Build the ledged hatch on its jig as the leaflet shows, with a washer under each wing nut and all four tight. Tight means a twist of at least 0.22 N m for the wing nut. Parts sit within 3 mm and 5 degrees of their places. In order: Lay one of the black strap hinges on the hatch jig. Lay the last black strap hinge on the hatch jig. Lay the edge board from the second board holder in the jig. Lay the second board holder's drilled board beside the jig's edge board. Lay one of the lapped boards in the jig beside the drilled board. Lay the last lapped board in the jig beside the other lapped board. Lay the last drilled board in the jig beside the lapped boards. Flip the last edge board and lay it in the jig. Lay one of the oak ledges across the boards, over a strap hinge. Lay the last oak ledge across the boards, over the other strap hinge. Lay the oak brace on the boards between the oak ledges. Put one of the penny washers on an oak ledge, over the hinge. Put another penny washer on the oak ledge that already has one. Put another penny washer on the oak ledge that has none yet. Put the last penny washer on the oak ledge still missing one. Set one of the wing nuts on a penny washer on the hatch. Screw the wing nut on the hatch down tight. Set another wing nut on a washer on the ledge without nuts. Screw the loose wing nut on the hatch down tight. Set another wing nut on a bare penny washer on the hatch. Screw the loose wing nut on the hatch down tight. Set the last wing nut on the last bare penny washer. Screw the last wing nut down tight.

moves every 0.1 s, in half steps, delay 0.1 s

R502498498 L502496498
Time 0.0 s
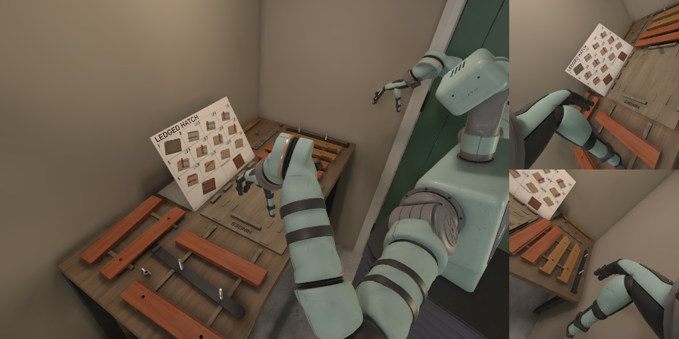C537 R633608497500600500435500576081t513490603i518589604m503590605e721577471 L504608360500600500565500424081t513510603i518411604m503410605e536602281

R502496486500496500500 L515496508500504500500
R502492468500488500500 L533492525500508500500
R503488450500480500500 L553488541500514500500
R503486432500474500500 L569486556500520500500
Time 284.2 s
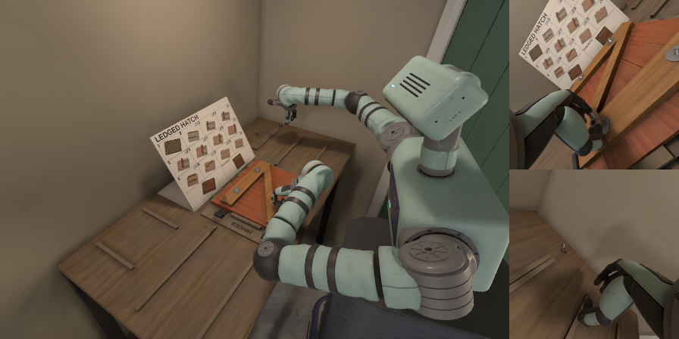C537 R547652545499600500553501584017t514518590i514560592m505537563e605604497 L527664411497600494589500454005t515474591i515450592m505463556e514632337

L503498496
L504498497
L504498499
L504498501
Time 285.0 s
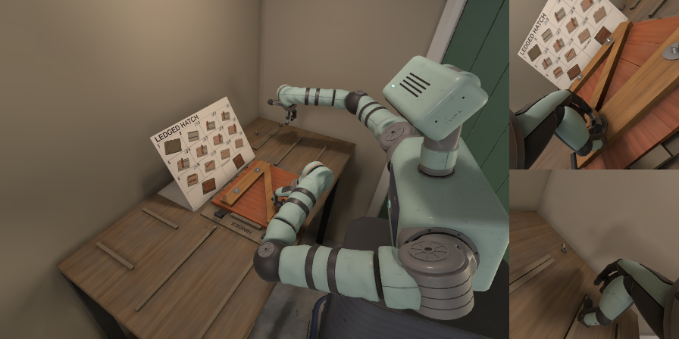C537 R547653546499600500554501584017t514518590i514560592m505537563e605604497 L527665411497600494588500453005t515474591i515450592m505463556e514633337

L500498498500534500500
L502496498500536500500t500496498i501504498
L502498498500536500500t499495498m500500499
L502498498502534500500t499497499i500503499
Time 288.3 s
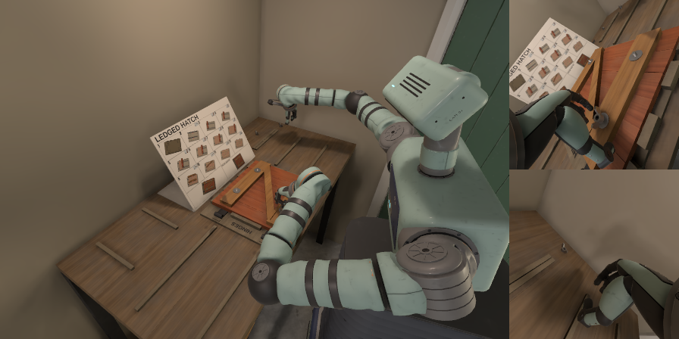C537 R547652546499600500554501584017t514518590i514560592m505537563e605604497 L530662407497600498562500422045t513499600i513420602m505464562e512635326

L510496483503500496500t501504503i500497502
L508498487503500496500
L505498491t499501501
Lt499501500
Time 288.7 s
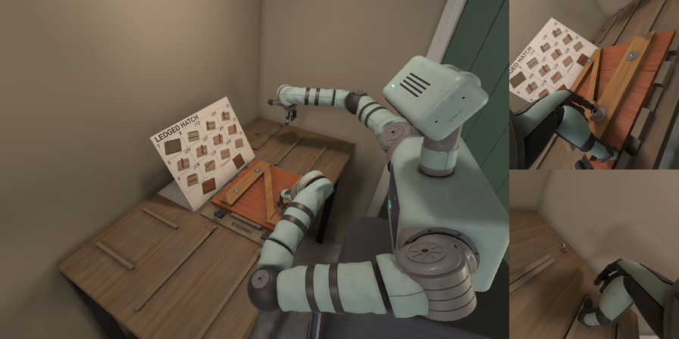C537 R547652546499600500554501584017t514518590i514560592m505537563e605604497 L531662405500600500562500422051t514504604i512417605m505464562e511636323

hold
hold
L510496503
L519498509500502500500
L526498505500504500500
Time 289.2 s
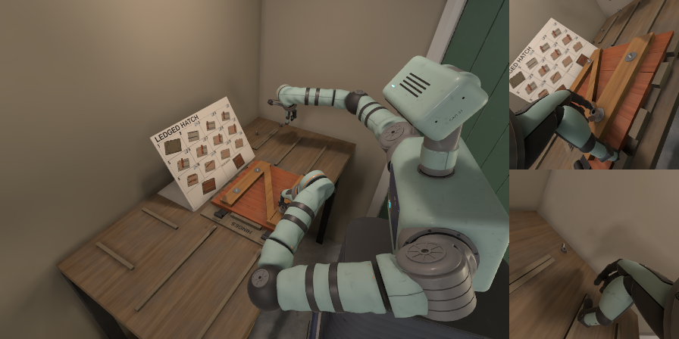C537 R547652546499600500554501584017t514518590i514560592m505537563e605604497 L533662405500600500562500422052t513505604i512417605m505464562e511636323

L531496498
L531496482500504500500i502501501
L527498467500506500500
L508498459i502504502
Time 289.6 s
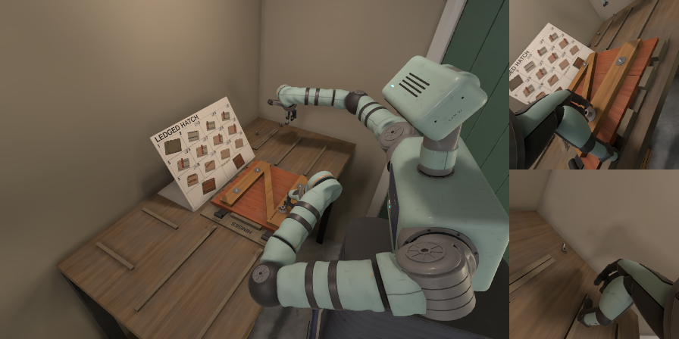C537 R547653546499600499554501584017t514518590i514560592m505537563e605604497 L538662404500600500560500420054t513505604i512413604m505464562e512636325

L485498460500504500500i501506502
L467498473500504500500i500507502
L459498490500502500500
L462498511500502500500
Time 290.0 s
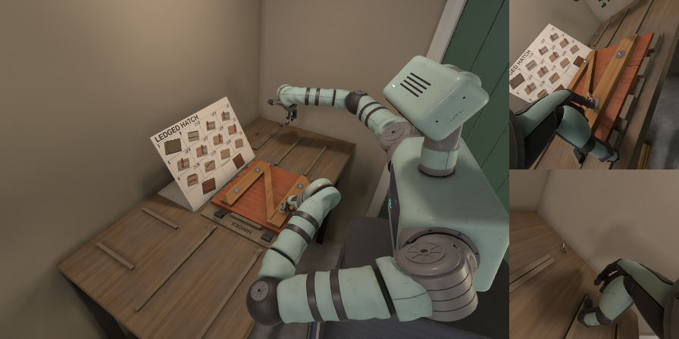C537 R547652546499600500554501584017t514518590i514560592m505537563e605604497 L534662397500600500557500418052t513505604i516418606m505464562e511637316

L472498529500502500500i498500500
L493498537500502500500i497497499
L515498538500504500500i497493498
L533498523i499491498
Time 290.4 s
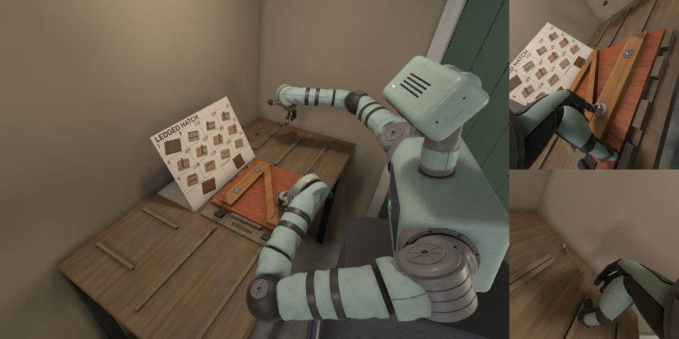C537 R547652545499600500553501584017t514518590i514560592m505537563e605604497 L530662403500600500556500417049t513505604i511424607m505464562e511636318

L544498506502504500500i501492498
L540496485500506500500i503495499
L529498466500506500500
L508500457500504500500i503501500e499512462
